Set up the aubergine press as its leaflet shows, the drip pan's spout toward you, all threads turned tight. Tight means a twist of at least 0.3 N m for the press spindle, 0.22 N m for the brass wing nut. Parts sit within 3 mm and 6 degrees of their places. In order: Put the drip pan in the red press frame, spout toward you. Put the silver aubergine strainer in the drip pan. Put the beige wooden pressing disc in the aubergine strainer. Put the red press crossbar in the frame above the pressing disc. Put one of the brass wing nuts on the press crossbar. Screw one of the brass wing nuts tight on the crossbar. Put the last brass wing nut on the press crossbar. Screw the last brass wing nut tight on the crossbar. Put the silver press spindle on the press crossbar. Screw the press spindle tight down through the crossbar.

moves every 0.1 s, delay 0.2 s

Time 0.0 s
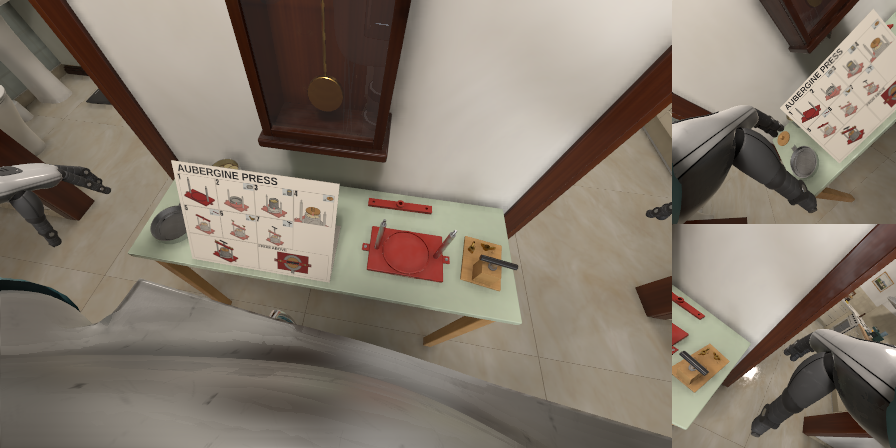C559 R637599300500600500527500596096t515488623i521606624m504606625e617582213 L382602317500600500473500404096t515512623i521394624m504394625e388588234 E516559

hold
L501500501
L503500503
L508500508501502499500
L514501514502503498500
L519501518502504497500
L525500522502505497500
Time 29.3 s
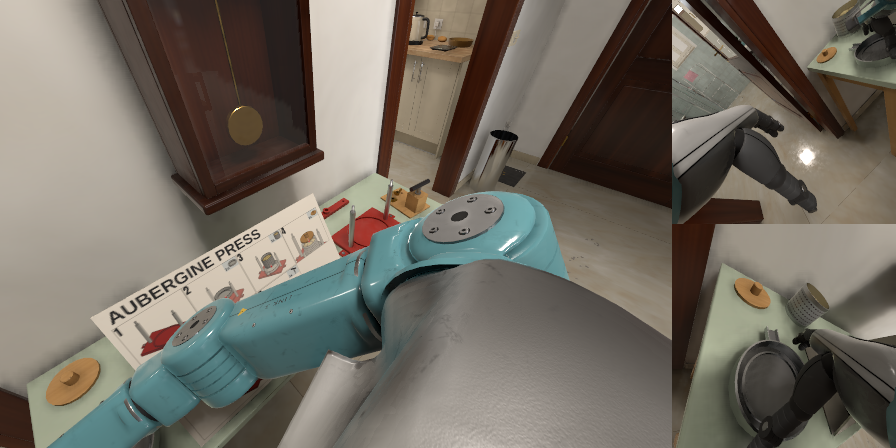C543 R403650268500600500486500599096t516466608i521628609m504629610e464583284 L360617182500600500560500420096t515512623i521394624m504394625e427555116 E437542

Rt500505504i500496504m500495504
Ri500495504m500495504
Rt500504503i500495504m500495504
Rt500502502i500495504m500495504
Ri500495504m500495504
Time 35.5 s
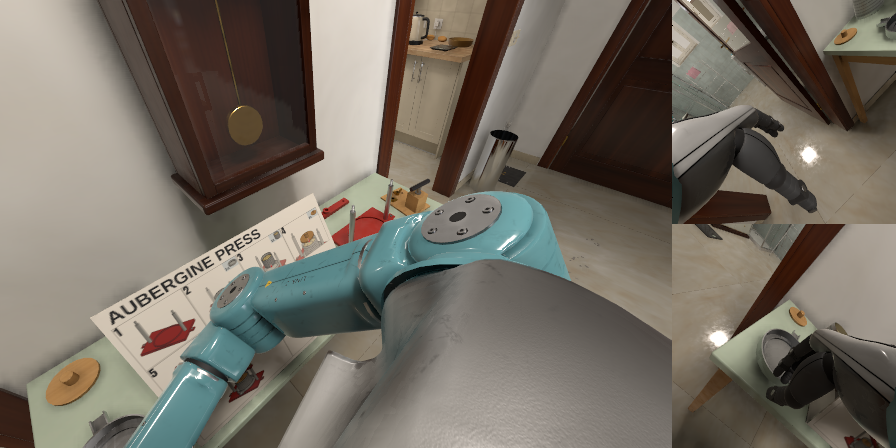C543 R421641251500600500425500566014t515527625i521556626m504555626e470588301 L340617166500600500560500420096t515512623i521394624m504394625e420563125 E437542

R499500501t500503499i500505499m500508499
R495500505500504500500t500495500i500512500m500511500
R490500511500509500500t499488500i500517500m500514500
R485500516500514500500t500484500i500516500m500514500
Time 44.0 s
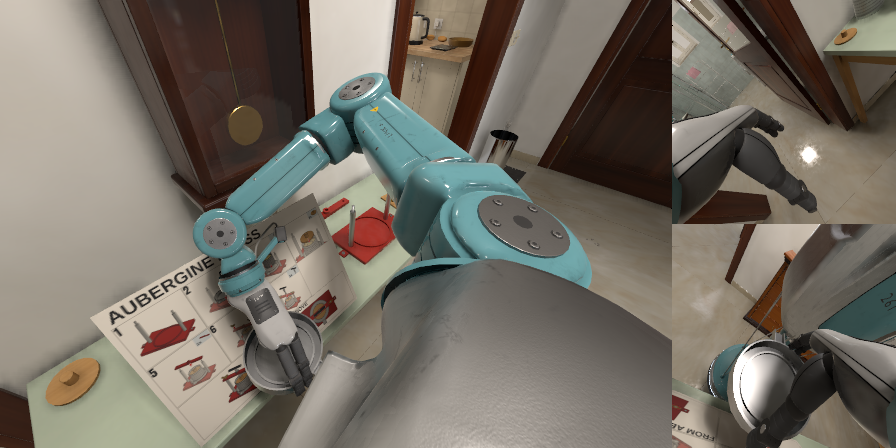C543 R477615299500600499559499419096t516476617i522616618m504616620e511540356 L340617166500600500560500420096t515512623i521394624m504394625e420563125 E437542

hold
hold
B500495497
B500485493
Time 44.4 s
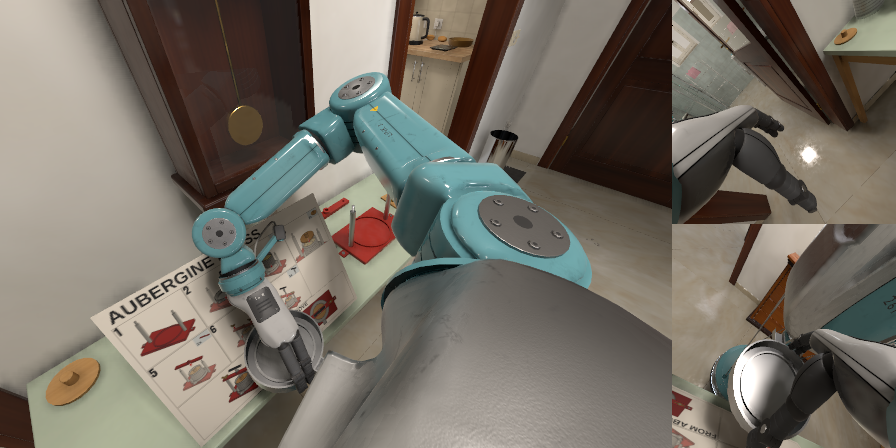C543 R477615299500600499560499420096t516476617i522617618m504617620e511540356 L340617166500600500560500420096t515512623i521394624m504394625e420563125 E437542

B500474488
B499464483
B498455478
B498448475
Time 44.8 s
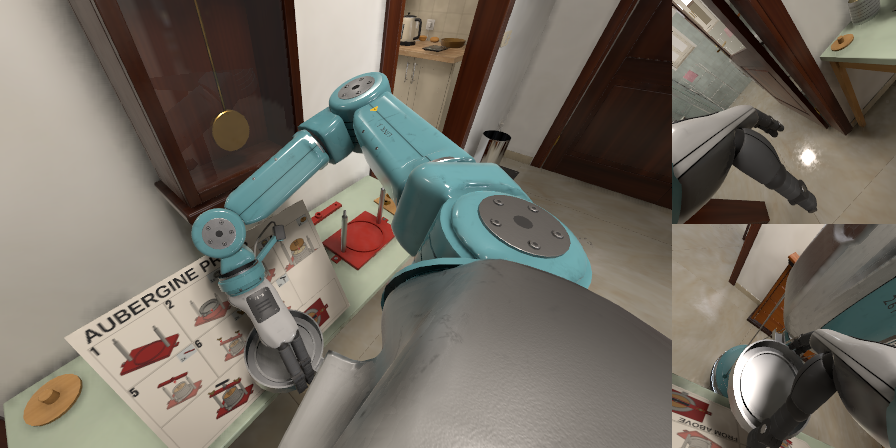C543 R477615299500600499560499420096t516476616i522617618m504617620e509540354 L340617166500600500560500420096t515512623i521394624m504394625e420563123 E437542

B498442472
B498438470
B498435469
B498434468
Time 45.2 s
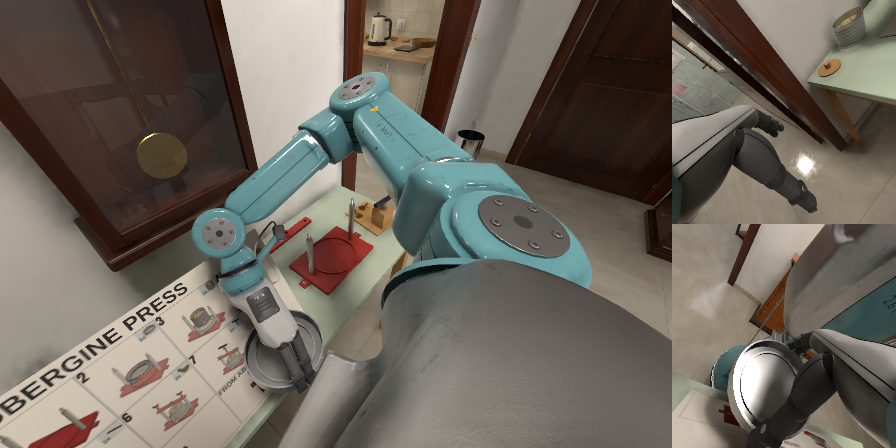C543 R477615299500600499560499420096t516476616i522617618m504617620e508540353 L340617166500600500560500420096t515512623i521394624m504394625e420563121 E437542

B498435468
B497438469
B498442472
B498448475
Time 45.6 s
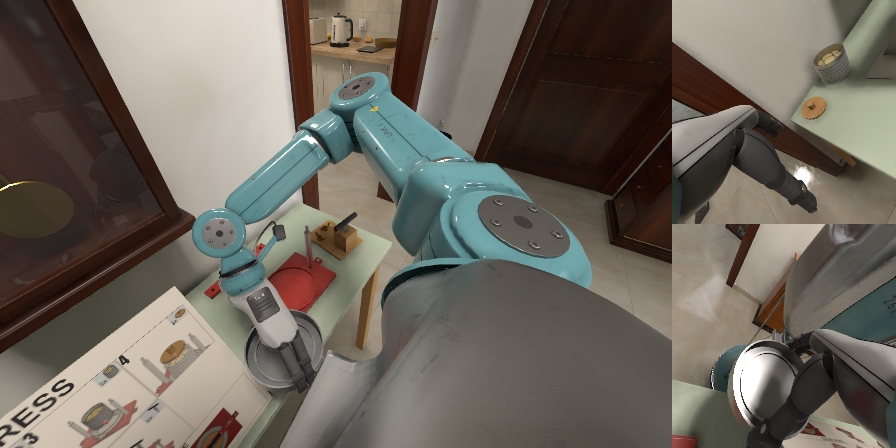C543 R477615299500600499560499420096t516476616i522617618m504617620e508540353 L340617166500600500560500420096t515512623i521394624m504394625e419563120 E437542

B499455478
B499463482
B499473487
B500483492
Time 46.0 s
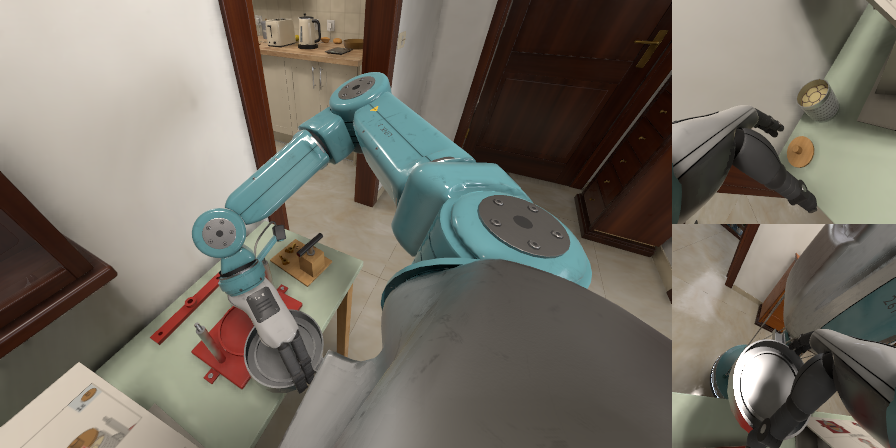C543 R477615299500600499560499420096t516476616i522617618m504617620e511540356 L340617166500600500560500420096t515512623i521394624m504394625e420563124 E437542

hold
hold
hold
hold
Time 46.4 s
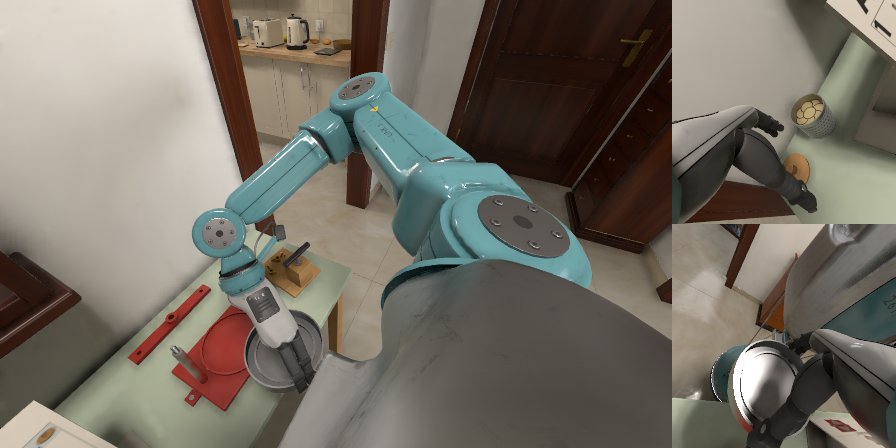C543 R477615299500600499560499420096t516476616i522617618m504617620e511540356 L340617166500600500560500420096t515512623i521394624m504394625e420563124 E437542

hold
hold
Rt497506502i500486505m500491502
hold
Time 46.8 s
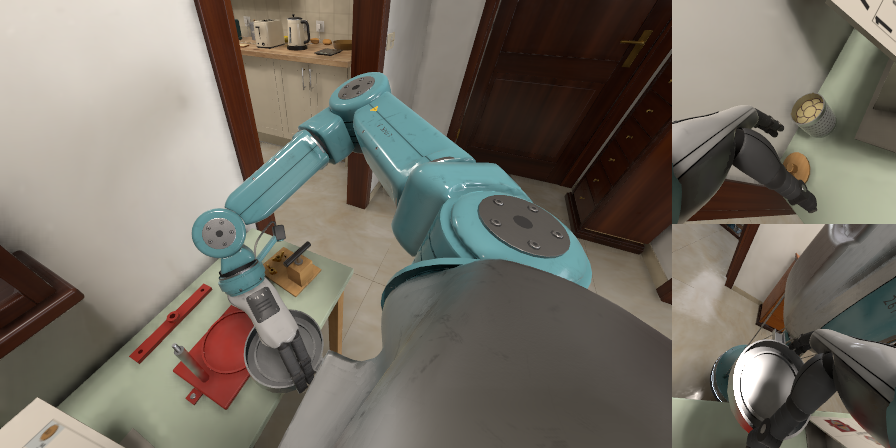C543 R477615299500600499560499420096t516476616i522617618m504617620e511540356 L340617166500600500560500420096t515512623i521394624m504394625e420563125 E437542

hold
E507501
E528504
E560509
E593515
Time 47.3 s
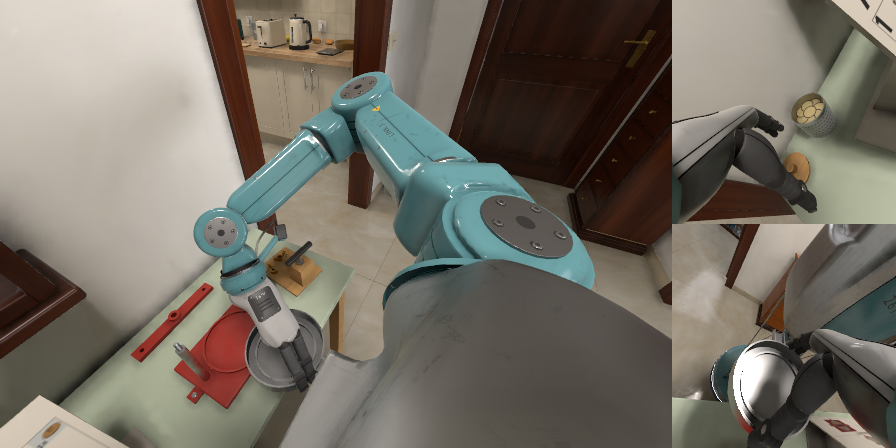C543 R478615299500600499559499419096t515476617i522617618m505617620e511540356 L339617167500600500560500420096t515512623i521394624m504394625e419563125 E437542

E620519
E636521
E639522
E629520
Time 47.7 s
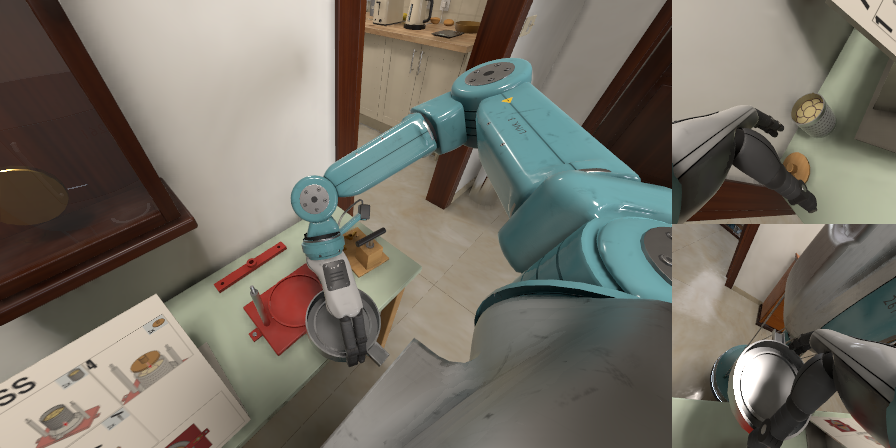C547 R508614302500600499521499402096t515476617i522617618m505617620e562538341 L328616237500600500522500403096t515512623i521394624m504394625e384562167 E461546

Rt499506502i499486505 E607517
E575512
hold
hold
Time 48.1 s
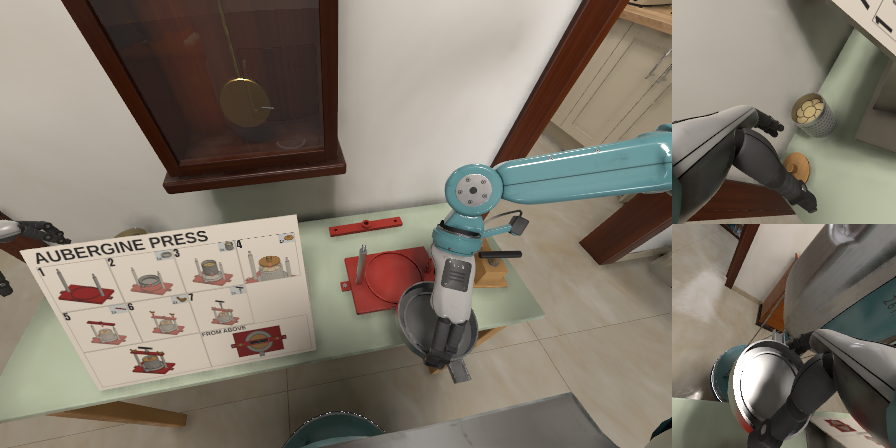C551 R544612288500600499468499405096t515476617i521617618m505617620e610537293 L356614325500600500469500405096t515512623i521394624m504394625e368560236 E492551

hold
hold
hold
hold
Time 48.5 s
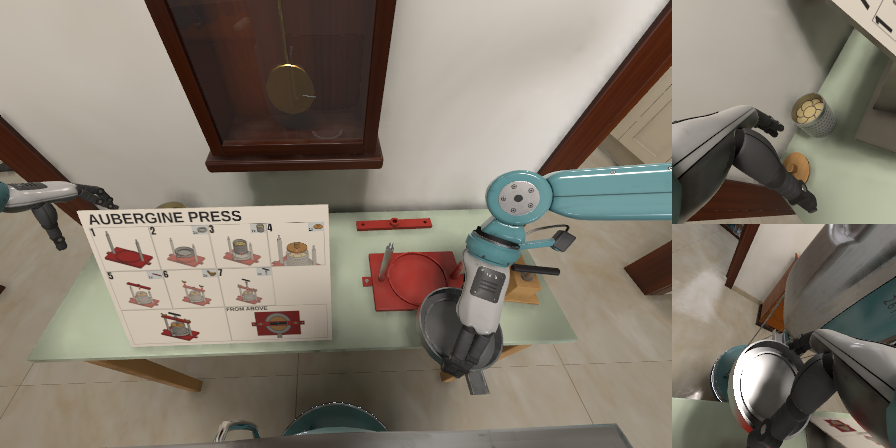C552 R549612284500600499459499409096t515476617i521617618m504617620e615536282 L366614339500600500460500408096t515512623i521394624m504394625e369560249 E498552

hold
R500506509
R499513519
R499520530
R499524536
R499526540e478513519
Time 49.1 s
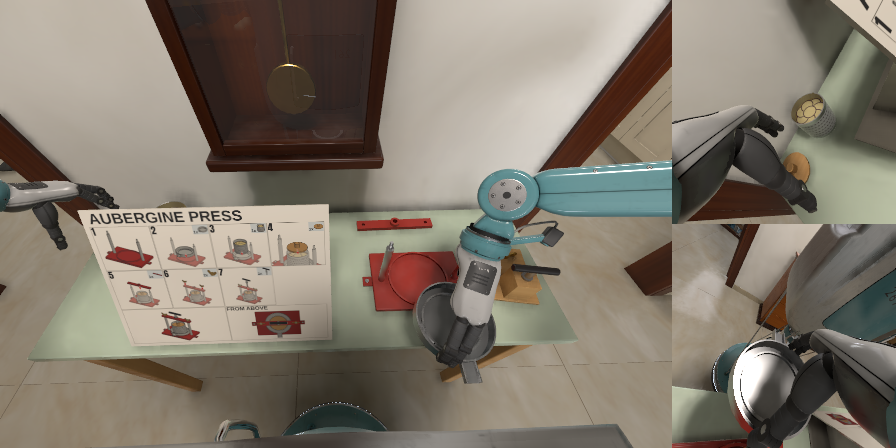C552 R549615288500600499459499409096t516476617i521617618m504617620e614538284 L366614339500600500460500408096t515512623i521394624m504394625e369560249 E498552

R499527541e476513519
R499527541e474516518
R499527540e473518516
R499524535
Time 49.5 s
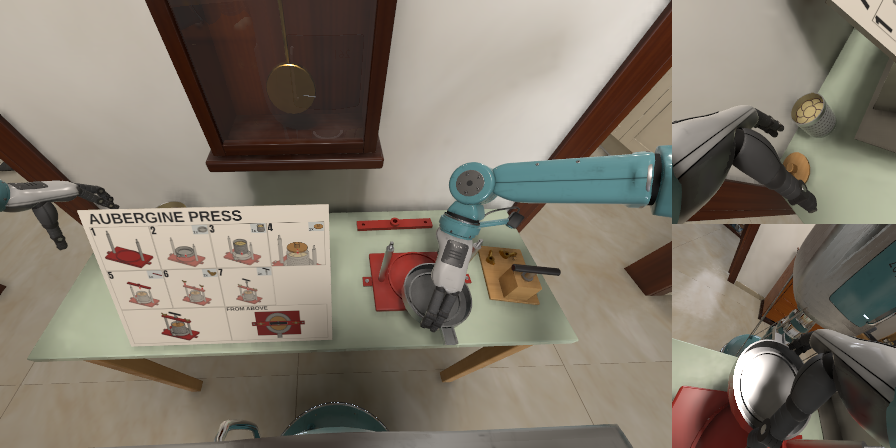C552 R549627306500600499459498409096t516476617i521617618m504617620e605544292 L366613339500600500460500408096t515512623i521394624m504394625e369560249 E498552

R499520530
R499514523
R499510516
R499505508
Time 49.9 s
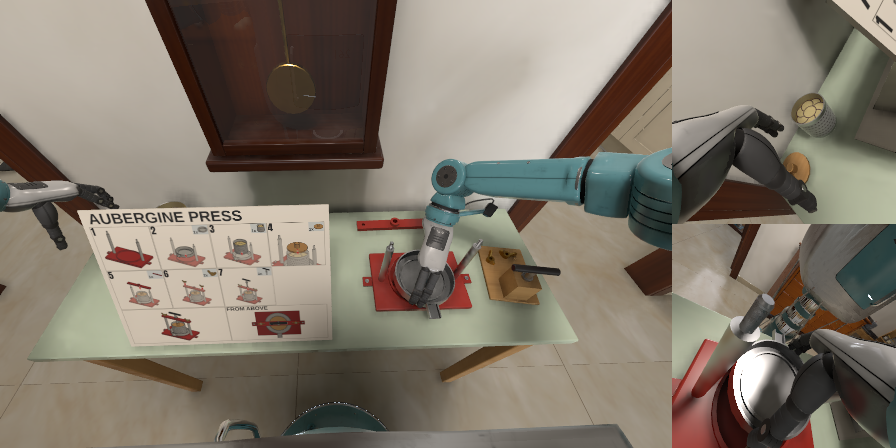C552 R548637320499600499459498409096t516476617i521617618m504617620e593552298 L366614339500600500460500408096t515512623i521394624m504394625e369560249 E498552

R500501503
hold
hold
hold
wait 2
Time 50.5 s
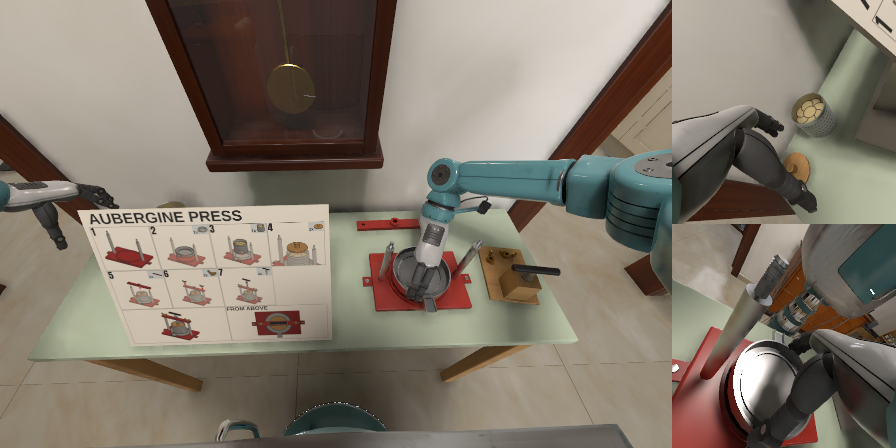C552 R548639323500600499459499409096t516476617i521617618m504617620e589555299 L366614339500600500460500408096t515512623i521394624m504394625e369560249 E498552

R500502500499501498500
R499504500499501496500
R499506500499501497500
R500506500
R500506500
R500505500
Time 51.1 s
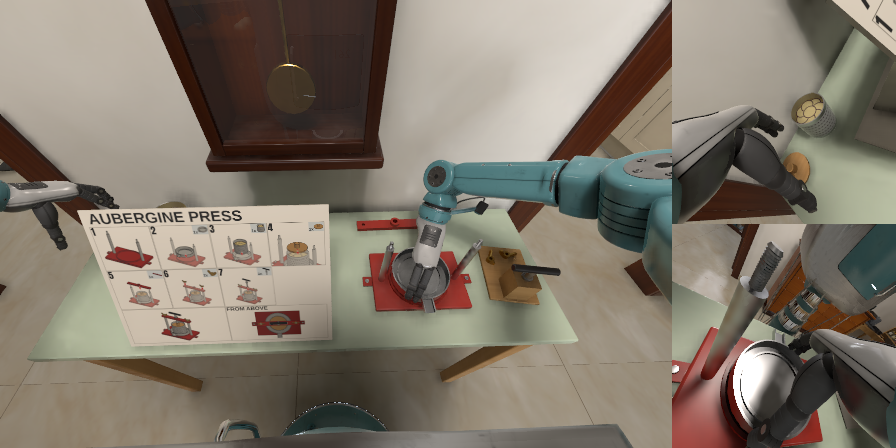C552 R548641323503600498458500409096t516476617i521617618m504617620e588556300 L366614339500600500460500408096t515512623i521394624m504394625e369560249 E498552

R500503500
R500501500
Rt499506502i500485505m500490503
hold
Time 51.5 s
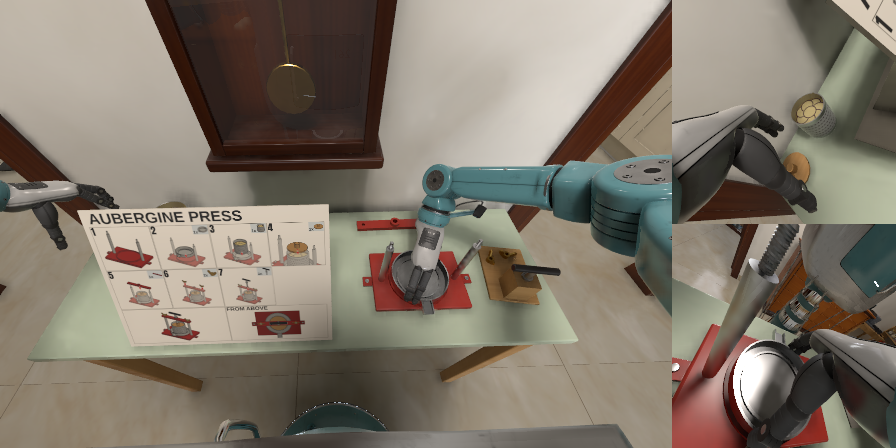C552 R548643323503600498458499409096t516476617i521617618m504617620e587557300 L366614339500600500460500408096t515512623i521394624m504394625e369560249 E498552

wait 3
R500501500t498503501i500493503m500495501
Rt499500500i500500501m500500501
Rt499499499i500501499m500501499
Rt498498499i500500499m500501499
Rt499497498i500501498m500501498
Rt498497498i500502498m500502498
Rt500493495i500507494m500507494
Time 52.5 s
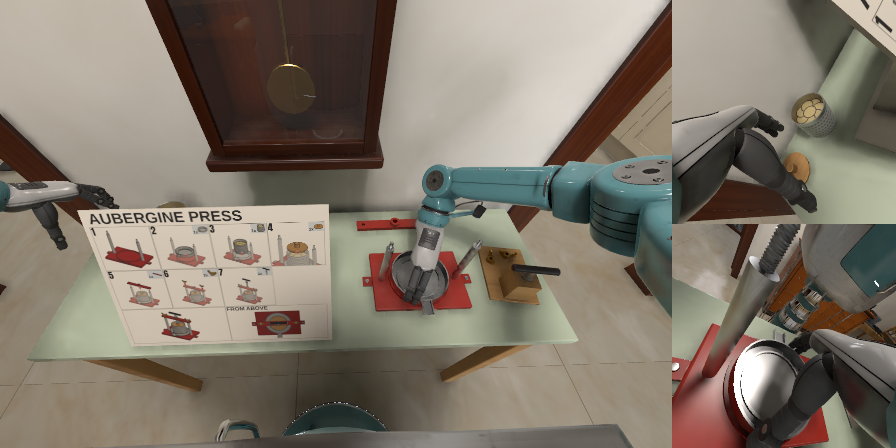C552 R548643323503600498458500409096t515474616i522619616m504619619e587557300 L366614339500600500460500408096t515512623i521394624m504394625e369560249 E498552

Rt501495496i500506495
Rt501498498i500503497
hold
hold
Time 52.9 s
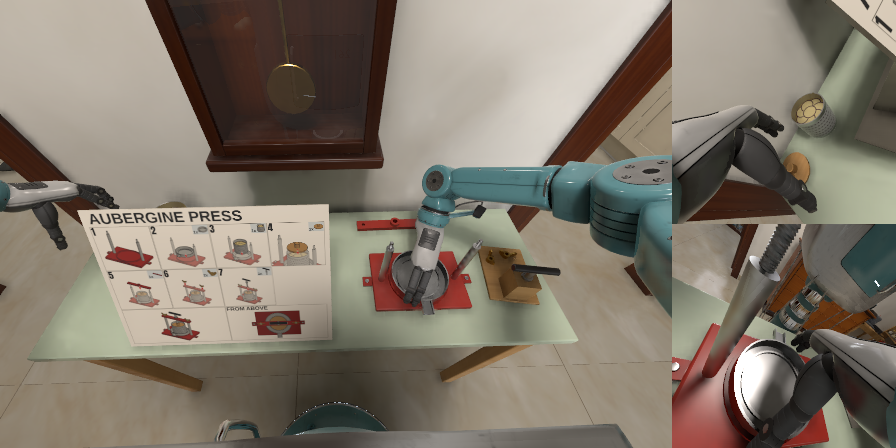C552 R548643323503600498458500409096t515468611i522625611m504625613e587557300 L366614339500600500460500408096t515512623i521394624m504394625e369560249 E498552

hold
Lt500501500i500498500
Lt500507497i500492496m500495498
Lt498514492i500483490m500489493
Lt500519488i500480486m500481487
Lt502517487i500482485m500482486
Lt500511491
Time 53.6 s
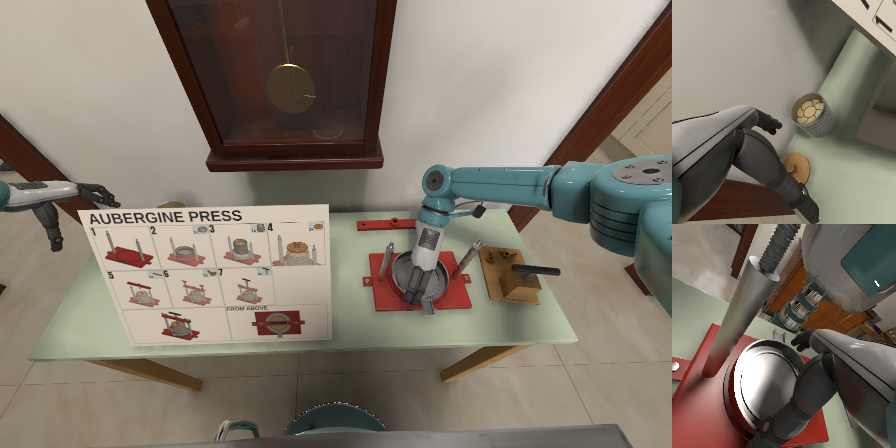C552 R548643323503600498458500409096t515468611i522625611m504626613e587557300 L366614339500600500460500408096t514523618i521384620m504386621e369560249 E498552

Lt501505495m500494495
Lt498501498
Lt499500499
R500493500t500505503i499496503m500494504 L506503504501502500500t500495505i500505505m500506505
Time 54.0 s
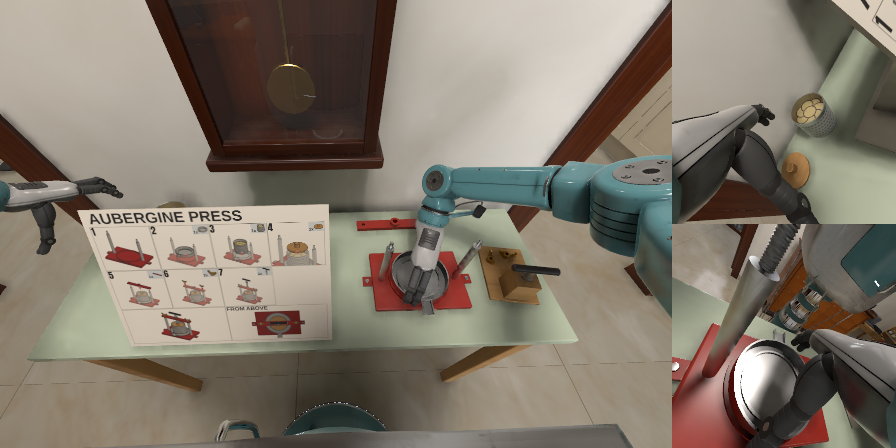C552 R548643323503600498458500409096t515468611i522625611m504626613e587557300 L366614339500600500460500408096t515536607i521371607m504370609e369560249 E498552

R500479500i499491507e507484501 L517509512502506499500t501489509i500511510m500512510
R504470503500506500500t500504503m500494504e514478499 L529514521504511498500t501488509i500512510m500512510
R510469506500516500500i500496503m500495503 L537519527505514497500t500490506i500512508m500511508
R515476509500525500500t500501501i500498502m500496503 L540520529506515496500m500506503
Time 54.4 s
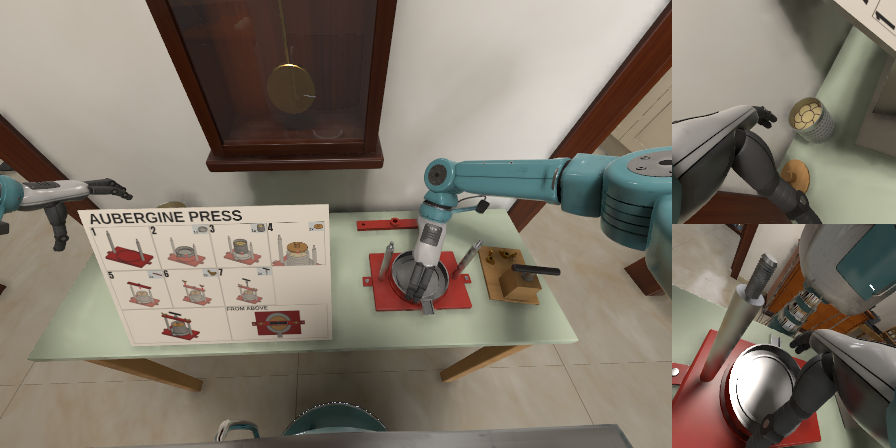C552 R548637324503600498457500410096t515472613i521619616m504621616e588554300 L371616343501600502454502411096t515529613i521378614m504378616e370562251 E498552

R517484511500530501500t500501501 L540520529506514496500t500496502m500504502
R518489511500532501500t500503502 L534517525505512497500t500499501i501500500m500501500
R519491511500533500500t500503502i500498500e527492482 L526513519503509498500t500502499i500505502m500503501
R519491512500533501500t500504502i500496502m500498501e525491482 L516507511502506499500t500505497i500500501m500500501
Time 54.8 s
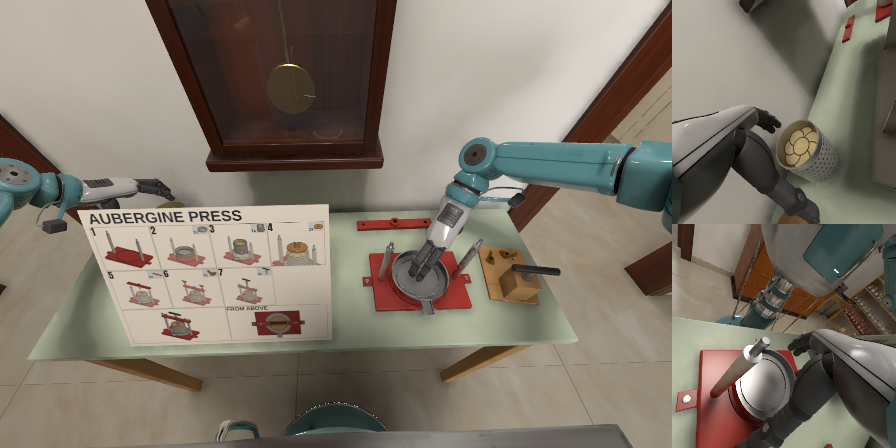C552 R555628327502600498427500432096t515475616i521616619m504616619e599548295 L388624355508599509437512423096t515520618i521387620m504386621e380571264 E498552

R519491512501532501500t500502501i501500500m499500500e525492479 L506503504t500499501
R519491511501532500500t500502501i500499500m500499500e524493478 Lt500492503i500503501m500502500
R519490511501533500500t501500500i500502499m500501500e522491479 Lt500499500i500500499m500500499
R519491511501533500500t500499500 Lt500499500i500499499m500499500
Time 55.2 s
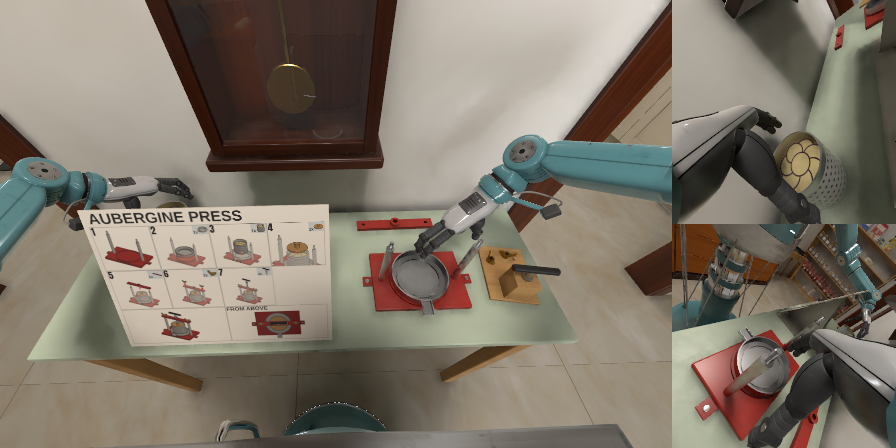C552 R563624332500600498403500474096t515478618i521614619m504615620e610545287 L393627359510599511432515429096t515522618i521387621m504387622e386573271 E498552

R519491512501533500500t500499500 Lt500501500
R519491512501533500500 L500500500
R519491511500532500500
R519491511500532500500
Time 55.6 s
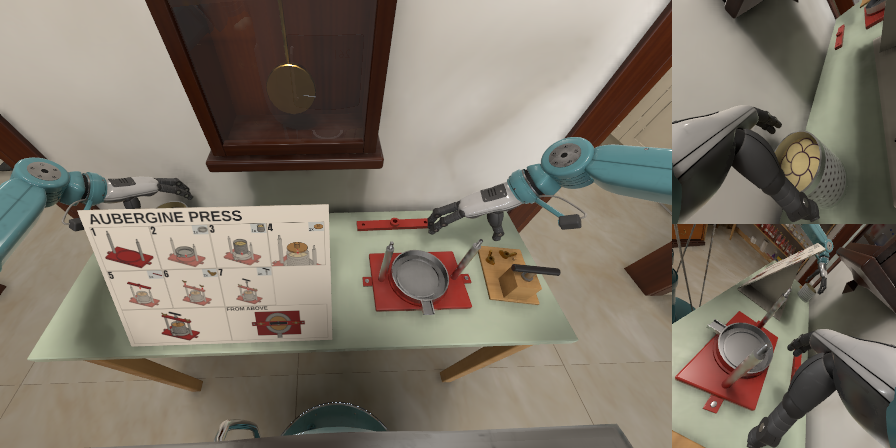C552 R571620337500600499403500523096t515478618i521615619m504616620e619542278 L393627359510599511432515428096t515519619i521388620m504386622e386573271 E498552

R519491511501533500500e511494483
R518491511501532500500e509495485
R517491511501531500500e507495487
R514492510500527500500e505497490
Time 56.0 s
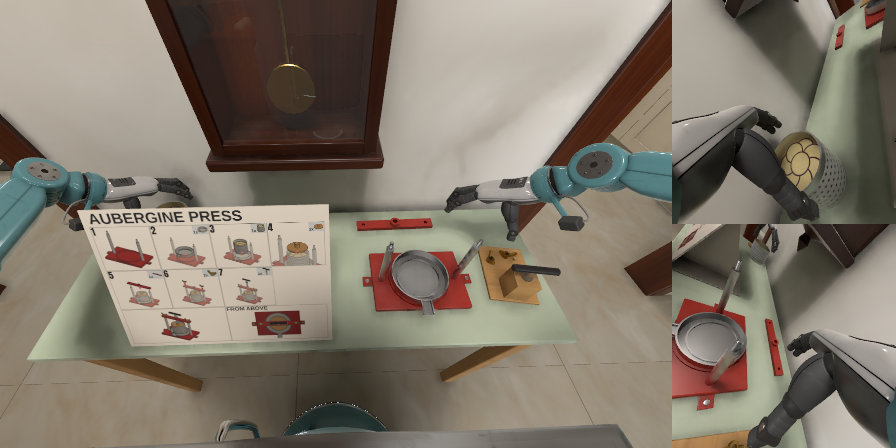C552 R579617342500600500425500566096t515478618i521615619m504616620e624538270 L393627359510599511432515428096t515519619i521387620m504386622e386573270 E498552

R510494507500520500500e503501494
R507497504500512500500e502502496
Re501502498
R501500500
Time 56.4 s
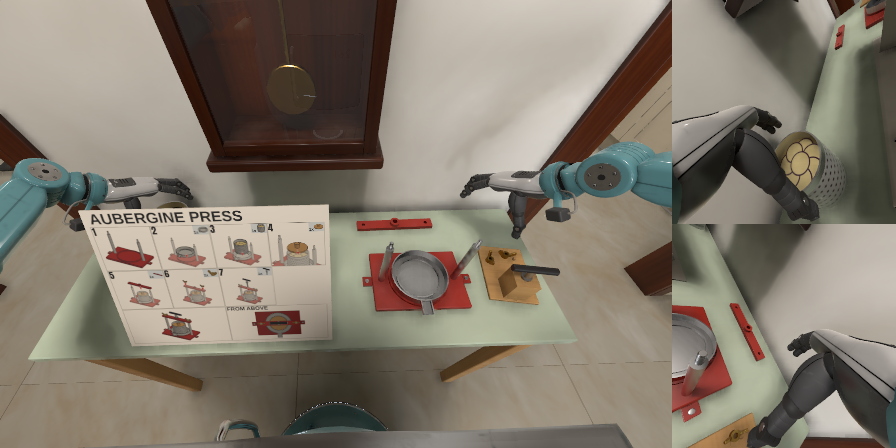C552 R584614346500600500451500587096t515478618i521615619m504616620e626538266 L393627359510599511432515428096t515519619i521387620m504386622e386573271 E498552

R500500500500500499500
hold
R499500500500500500500
hold
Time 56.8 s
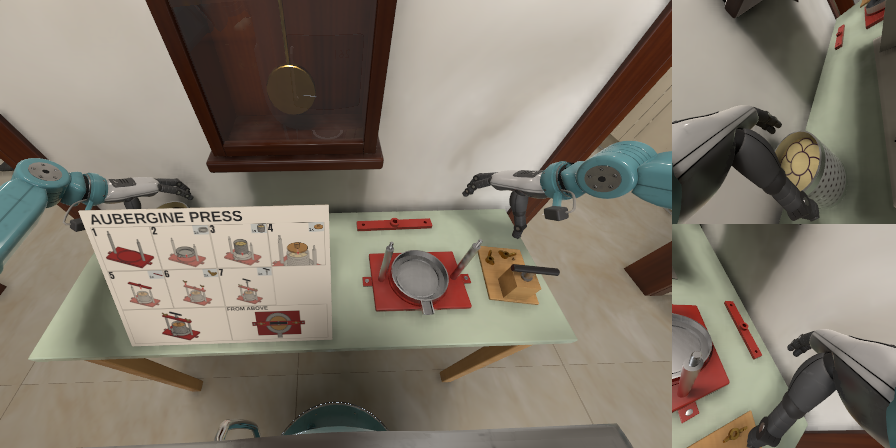C552 R585614346500600500453500588096t515478618i521615619m504616620e627538266 L393627359510599511432515428096t515519619i521387620m504386622e386573271 E498552

L500504500
L499511500
L499516500
L500515501
L500511500
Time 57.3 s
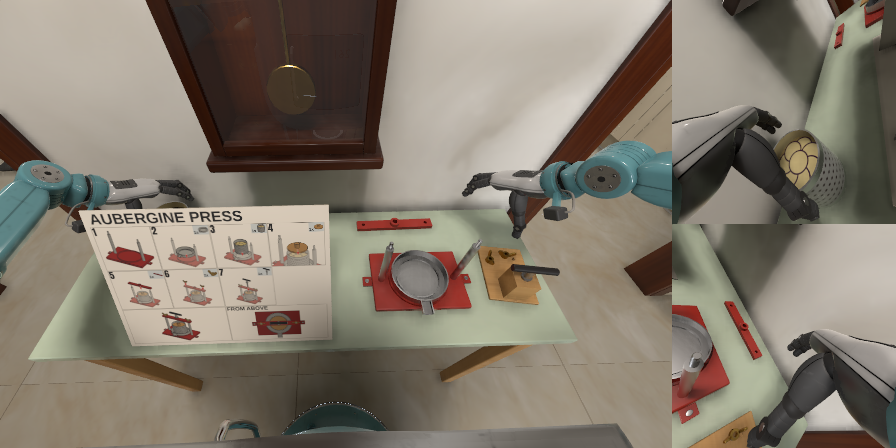C552 R585614346500600500453500588096t515478618i521615619m504616620e627538266 L393630359510599511432515428096t515519619i521387620m504386622e387574271 E498552

L500505500
hold
hold
hold
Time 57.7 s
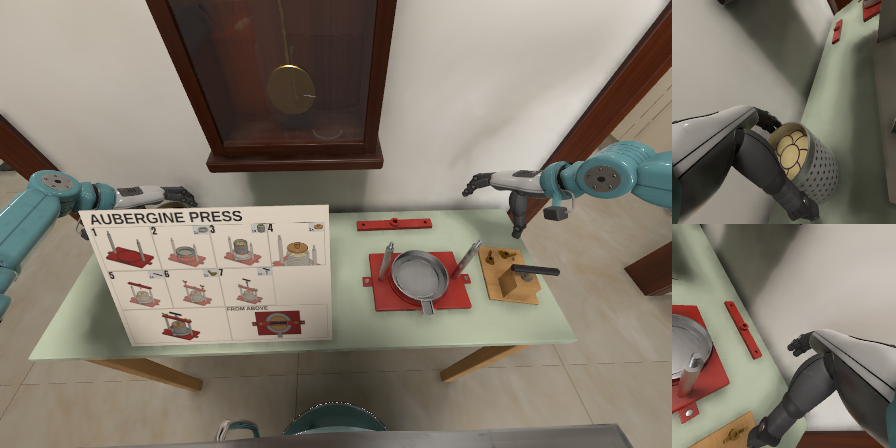C552 R585614346500600500453500588096t515478618i521615619m504616620e627538266 L393634359510599511432515428096t515519619i521387620m504386622e389575273 E498552

Lt500495503i500505503m500507503
Lt500490505i500510505m500512504
Lt500488505i500512505m500513503
Lt500488502i500511502m500511501
Lt500501500i500498499m500511500
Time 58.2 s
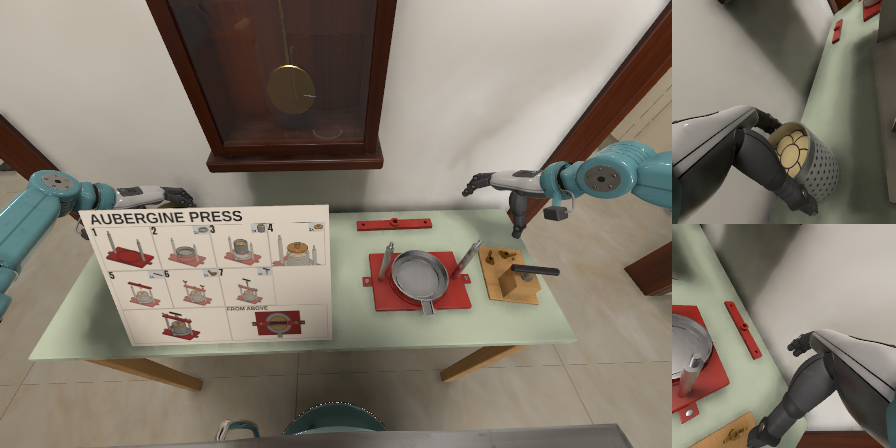C552 R585614346500600500453500588096t515478618i521615619m504616620e627538266 L393634359510599511432515428096t515515622i521392623m504393624e389575273 E498552

Lt500497501i499500500m500501500
Lt500486503i499507502m500504500
Lt501470505i499516504m500507501
Lt501470504i500518504m500510501
